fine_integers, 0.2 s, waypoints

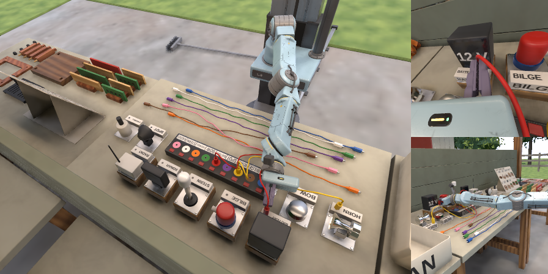R 941 276 114, 97 24 -7, 24 -97 2, 2. Camera 1246 317 768, -51 -38 -77, -51 86 -9
94106,27630,11406,-21685,-2844,-20354,175

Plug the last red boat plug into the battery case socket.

94175,27911,11116,-21701,-2845,-20338,34
